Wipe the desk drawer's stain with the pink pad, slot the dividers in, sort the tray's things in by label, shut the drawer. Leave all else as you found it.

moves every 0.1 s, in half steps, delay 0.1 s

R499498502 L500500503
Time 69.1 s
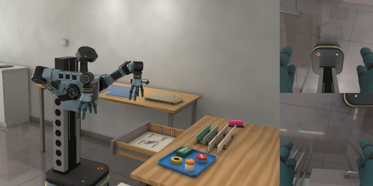C513 R428628667500600500541500591112t519434631i519566631m481566631r481434631e353575685 L500618751500600500459500409112t519566631i519434631m481434631r481566631e482577824

R499496502 L500498503
R500490503e501492498 L500492503e500494497
R499484504e501484498 L497484503e501486498
R499474504e501474498 L497474503e500474500
R497464503e501466498 L497464503e501466498
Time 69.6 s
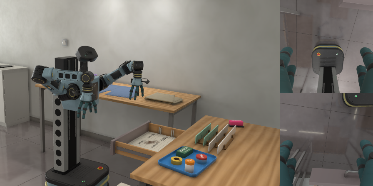C513 R428627667500600500541500591112t519434631i519566631m481566631r481434631e353574685 L501617751500600500459500409112t519566631i519434631m481434631r481566631e482576824

R499454502e501456498 L500454503e500456497
R499446502e503448500 L500446503e500448497
R499438502e503442500 L499438502e498444496
R500430503e503438503 L497430503e498440496
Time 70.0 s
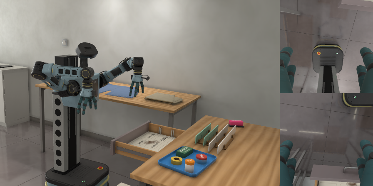C513 R428619667500600500541500591112t519434631i519566631m481566631r481434631e353566685 L501608751500600500459500409112t519566631i519434631m481434631r481566631e482567824

R499430504e503438503 L497430503e498440496
R497434503e503440500 L499436504e500442497
R499438502e503440500 L500438503e500442497
R499438502e501440498 L499440502e500442497
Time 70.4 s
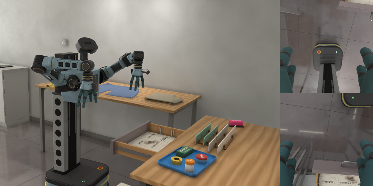C513 R428609667500600500541500591112t519434631i519566631m481566631r481434631e353559685 L500599751500600500459500409112t519566631i519434631m481434631r481566631e481560824

R499440502e503440500 L499440502e500440497
R497438503e501440498 L497440503e500442497
R497438503e503440500 L499438504e498442499
R499440504e503442500 L499440504e500444497
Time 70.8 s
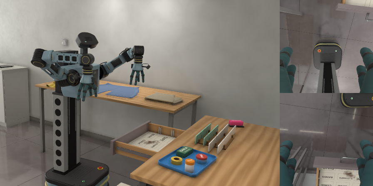C513 R428599667500600500541500591112t519434631i519566631m481566631r481434631e353547686 L500589751500600500459500409112t519566631i519434631m481434631r481566631e481549824

R500442503e503444500 L500442503e500444497
R500444503e503444497 L499446502e501446498
R499442502e501442498 L499442502e501442498
R499438502e501440498 L497438503e501440498
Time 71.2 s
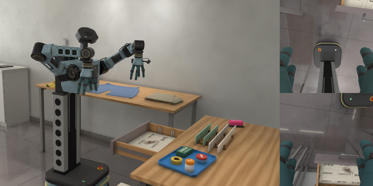C513 R428590667500600500541500591112t519434631i519566631m481566631r481434631e353538685 L501580751500600500459500409112t519566631i519434631m481434631r481566631e481540824

R497438503e501440498 L499438504e500440500
R497436503e503440500 L499438504e498440499
R499440504e503442500 L499440504e500442497
R500442503e503442500 L497442503e500444497
